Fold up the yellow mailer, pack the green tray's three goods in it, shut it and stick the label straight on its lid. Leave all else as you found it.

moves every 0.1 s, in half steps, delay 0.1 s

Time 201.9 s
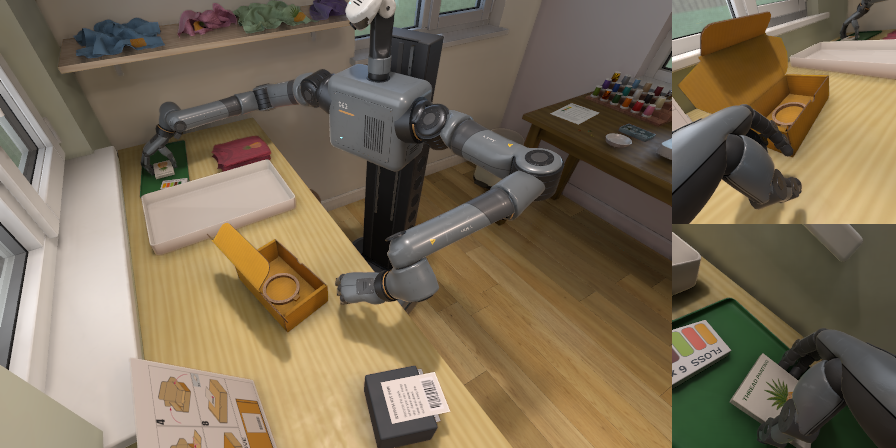C543 R322687532500600500411500455065t517502624i527584625m506584625r484584621e426640578 L505676377493590543600507501015t517476624i525431625m506456575r487460567e602610401

R509422488498486501500
R519422476500482500500
R534436458499478498500
R551458435499470498500
R567476415500464500500
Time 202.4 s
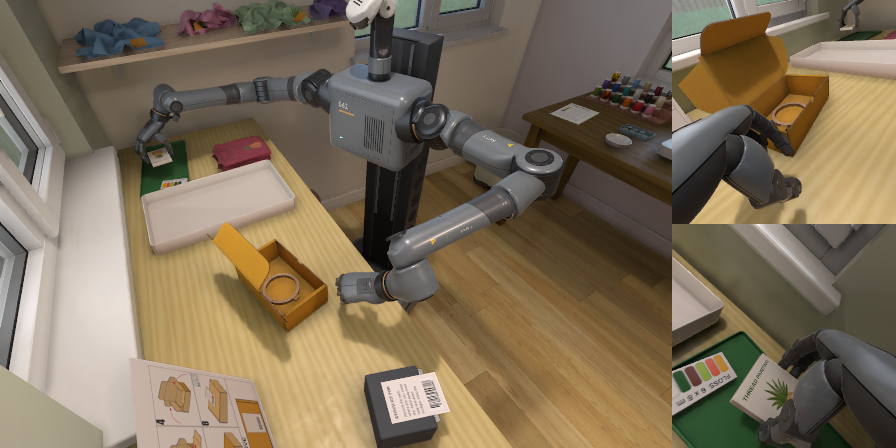C543 R328670525500600500419500441065t517502624i527584625m506584625r484584621e426634581 L505676377493590543600507501015t517476624i525431625m506456575r487460567e602610401

R576486403500462500500e501496504
R581490399499462498500
R582490396499462498500
R580490397499462498500
R581492399499460498500
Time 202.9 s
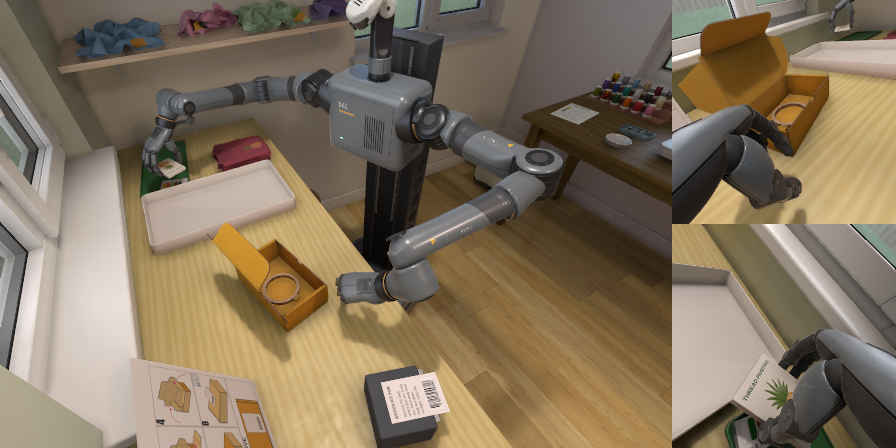C543 R349667499500600500444500417065t517502624i527584625m506584625r484584621e426633581 L505676377493590543600507501015t517476624i525431625m506456575r487460567e602610401

R584492402497460499500
R587492403498462501500
R587492405500462500500
R589492409499464498500
R594494411497466499500
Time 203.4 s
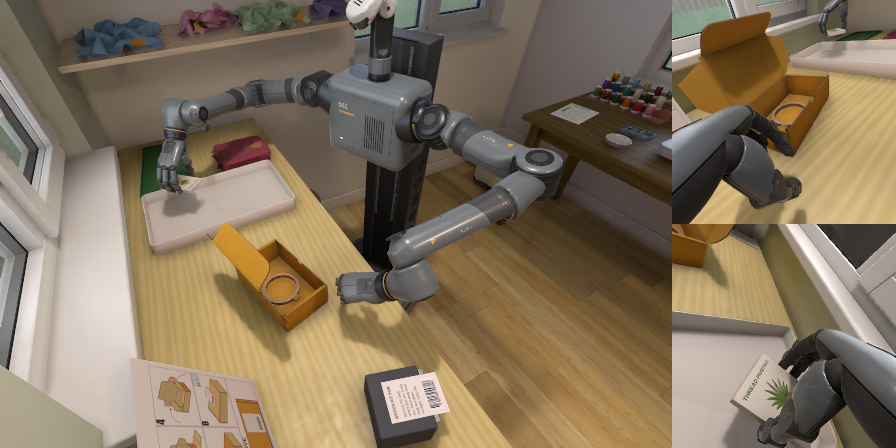C543 R372665474500600501477501403065t517502624i527584625m506584625r484584621e421634574 L505676377493590543600507501015t517476624i525431625m506456575r487460567e602610401

R595496415497468499500
R598496416499468498500
R600496418499468498500
R602498421497468499500
R602500423498468501500
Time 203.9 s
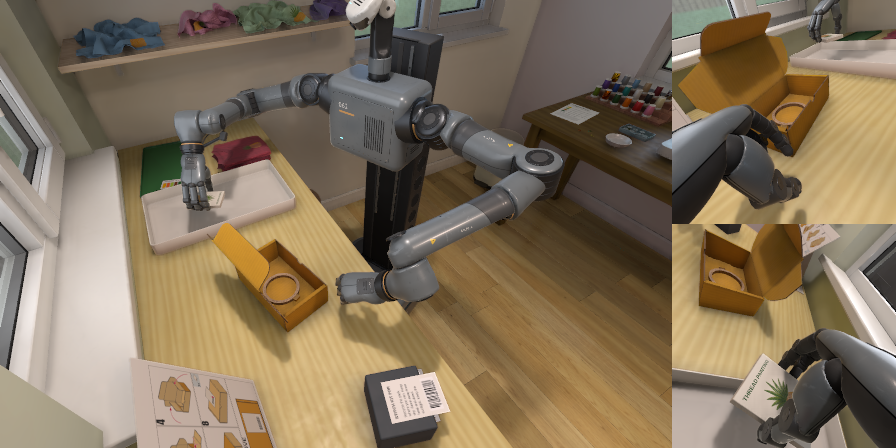C543 R399664451501600501508501400065t517502624i527584625m506584625r484584621e415637561 L505676377493590543600507501015t517476624i525431625m506456575r487460567e602610401

R602498423498468501500
R599498420499468498500
R595500420499470498500
R589500417500474500500
R585502417498476501500
